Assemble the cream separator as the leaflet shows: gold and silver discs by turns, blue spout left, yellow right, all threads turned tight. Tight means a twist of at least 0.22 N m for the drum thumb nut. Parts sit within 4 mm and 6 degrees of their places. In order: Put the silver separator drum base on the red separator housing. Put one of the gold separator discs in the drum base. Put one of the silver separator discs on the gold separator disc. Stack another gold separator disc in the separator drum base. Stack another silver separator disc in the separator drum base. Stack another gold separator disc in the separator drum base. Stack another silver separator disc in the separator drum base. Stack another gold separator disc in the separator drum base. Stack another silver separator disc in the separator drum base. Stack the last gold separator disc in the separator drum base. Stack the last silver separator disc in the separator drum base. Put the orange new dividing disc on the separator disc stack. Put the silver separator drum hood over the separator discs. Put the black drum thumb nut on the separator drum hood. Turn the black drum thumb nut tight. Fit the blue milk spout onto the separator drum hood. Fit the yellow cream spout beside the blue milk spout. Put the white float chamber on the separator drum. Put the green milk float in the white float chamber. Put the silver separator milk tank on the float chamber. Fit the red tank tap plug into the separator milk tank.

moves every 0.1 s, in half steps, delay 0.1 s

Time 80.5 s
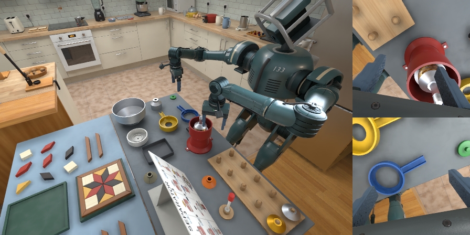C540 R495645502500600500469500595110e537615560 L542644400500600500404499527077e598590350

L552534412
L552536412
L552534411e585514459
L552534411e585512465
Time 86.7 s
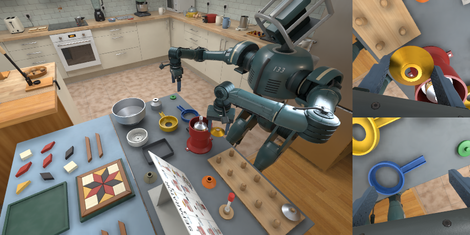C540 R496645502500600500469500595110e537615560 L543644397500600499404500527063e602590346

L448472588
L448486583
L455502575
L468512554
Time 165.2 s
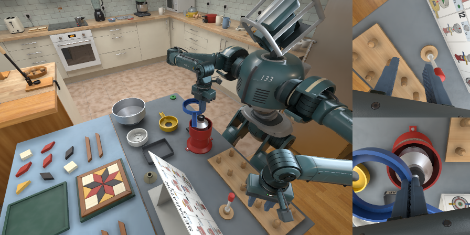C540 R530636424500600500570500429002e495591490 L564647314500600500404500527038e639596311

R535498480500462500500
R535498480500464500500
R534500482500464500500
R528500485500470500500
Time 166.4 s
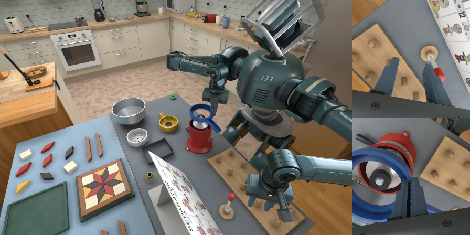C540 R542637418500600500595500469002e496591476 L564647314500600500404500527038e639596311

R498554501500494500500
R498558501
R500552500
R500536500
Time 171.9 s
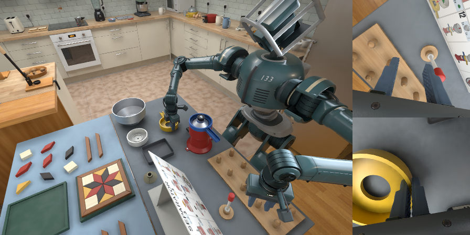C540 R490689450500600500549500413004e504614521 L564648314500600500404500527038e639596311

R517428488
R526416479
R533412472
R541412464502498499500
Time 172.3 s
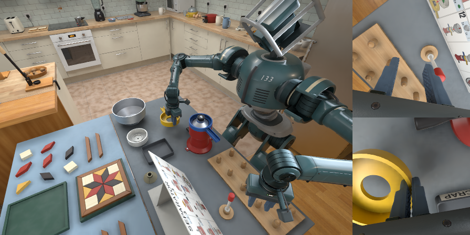C540 R493675447500600499549500413004e503609521 L564647314500600500404500527038e639596311

R544414462
R546418461500498500500
R546420461
R549422458e480464447
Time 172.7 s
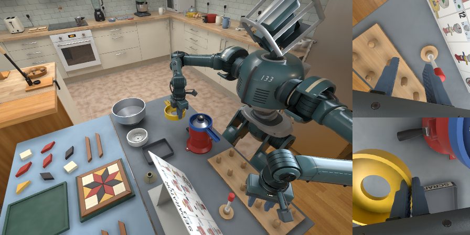C540 R502657439500600500550500413004e499604514 L564647314500600500404500527038e639596311

R554426454500498500500e483460439
R560438448e485464432
R565450444
R571464439501498497500
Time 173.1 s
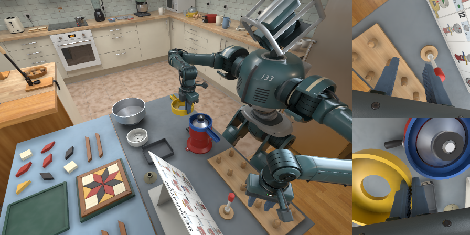C540 R514641429499600500551500414004e496596502 L564648314500600500404500527038e639596311

R574478435
R571488439500498500500
R561494446498498501500
R544498462
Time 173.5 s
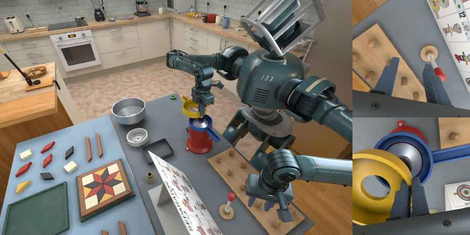C540 R529635416500600501552501414004e495592481 L564647314500600500404500527038e639596311

R527500477500498500500e507490466
R513500490
hold
hold
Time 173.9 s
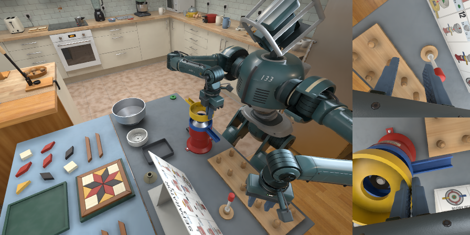C540 R536635410500600500553500415004e496590473 L564648314500600500404500527038e639596311

hold
R498510501500496500500
R498520501500494500500
R498528501
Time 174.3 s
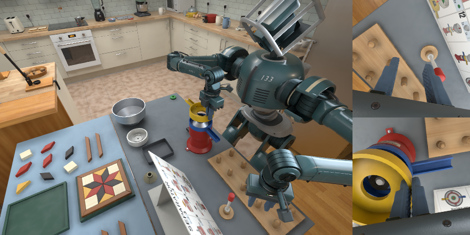C540 R536636410500600500554500416004e496591473 L564647314500600500404500527038e639596311

R498530501
R498532501
R500532500
R500526500
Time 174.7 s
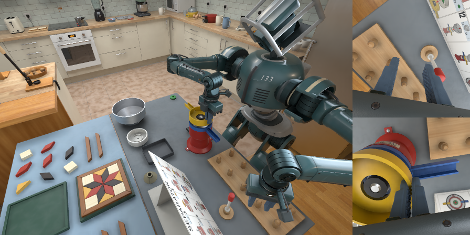C540 R536643410500600500555500416004e496594473 L564647314500600500404500527038e639596311

R500516500500500500510
R500508500
hold
hold
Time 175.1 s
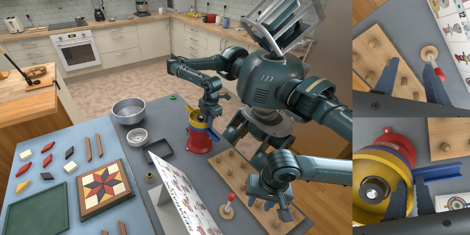C540 R536646410500600500555500416014e496597474 L564647314500600500404500527038e639596311

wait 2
R500488500
R498472501
R495452502500502500500
R485442507500506500500
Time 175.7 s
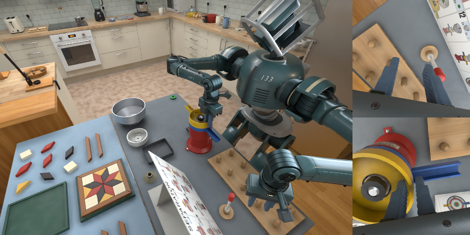C540 R536643410500600500555500417014e496595474 L564647314500600500404500527038e639596311

R466454513500516500500
R446474520500524500500
R428494526500532500500e495496557
R421506529500534500503e497500561
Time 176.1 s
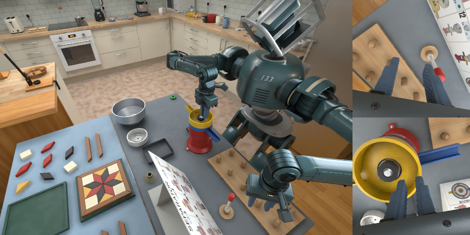C540 R529634413500600500546500411014e495591479 L564647314500600500404500527038e639596311

R419512530500536500500
R421516529500536500500
R421524529500536500500
R419532530500536500500
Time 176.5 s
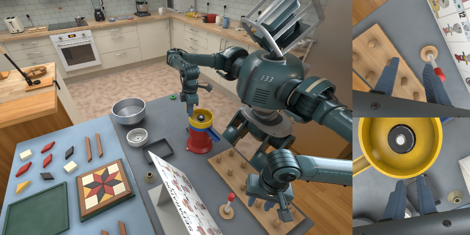C540 R512636419500600500520500402017e495593492 L564647314500600500404500527038e639596311

R419544530501536502500
R419552530501536502500
R419554530500536500500
R419554530500536500500
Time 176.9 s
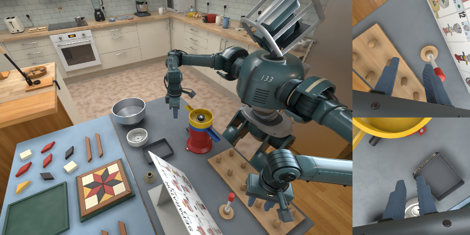C540 R494645426500600500493500400017e495598501 L564647314500600500404500527038e639596311

R421556529500536500500
R420556528499536503500e502514510
R418556528501536502500
R419554530500536500500
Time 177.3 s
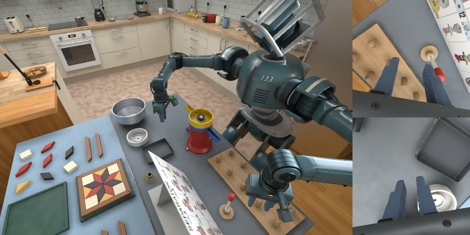C540 R477658432500600500466500406017e496602505 L564647314500600500404500527038e639596311

R421556529500536500500
R421554529499536503500
R427550527499534503500
R434544524500530500500
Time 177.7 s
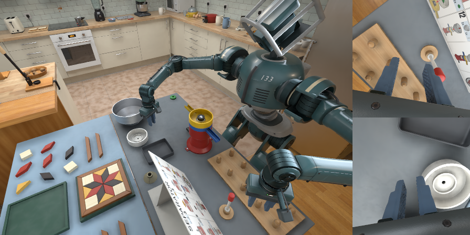C540 R459670439500600500442500419017e496607504 L564647314500600500404500527038e639596311

R452532515500520500500
R471520509501512502500
R486508504501506502500
R496502502
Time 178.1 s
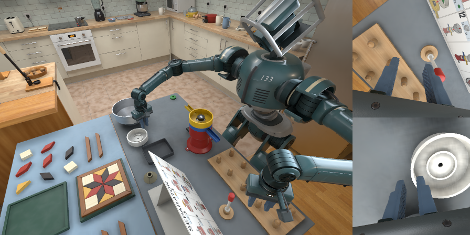C540 R448677443500600500429500429017e496610499 L564647314500600500404500527038e639596311

hold
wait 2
R500508500
R500518500
R500534500
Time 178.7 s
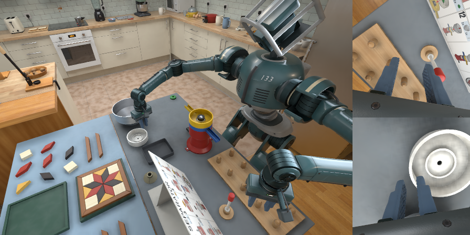C540 R448678443500600500429500430017e496611499 L564647314500600500404500527038e639596311

R500542500
R500542500
R498536501
R498524501
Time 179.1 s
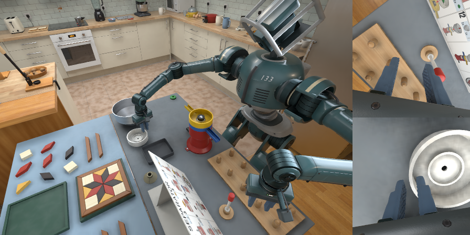C540 R448686443500600500429500430017e497615498 L564647314500600500404500527038e639596311

R500516500498500501482e499500498
R500508500
R500502500
hold
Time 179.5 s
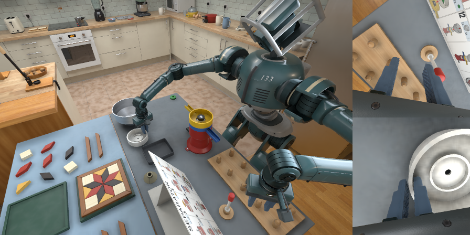C540 R448690443500600500429500430005e497615497 L564647314500600500404500527038e639596311

hold
hold
hold
R502488499
R504472498500498500500
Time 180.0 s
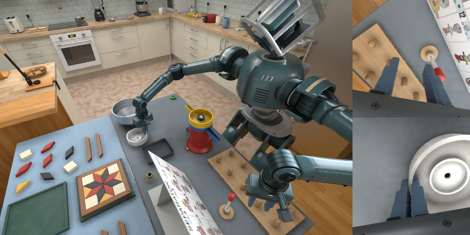C540 R448690443500600500429500430003e497616497 L564647314500600500404500527038e639596311

R508444498500496500500
R520424500500492500500
R539412498500486500500
R557414496500478500500
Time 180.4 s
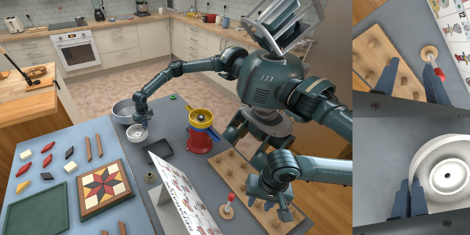C540 R450679443500600500431500428003e496611501 L564647314500600500404500527038e639596311

R570420494500474500500
R576426494499472498500e505468531
R578428493501470497500e506466528
R581430494502468499500e505470520
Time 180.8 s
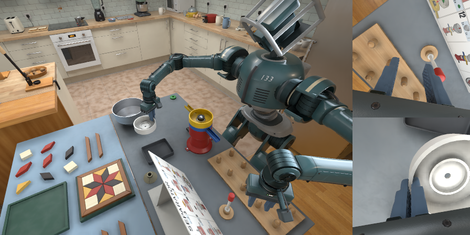C540 R464662441499600499445499416003e498604509 L564647314500600500404500527038e639596311

R581430494500468500500e506476517
R580428492499468498500e503474512 Le498496501
R583432493499468498500e503474507
R584436492502468499500e501472497
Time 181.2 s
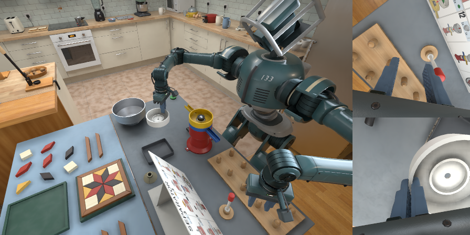C540 R481646440500600500467499406003e499598513 L564647314500600500404500527038e639596311

R589444492502466499500
R593456491499464498500
R594474490499462498500
R594486490500462500500
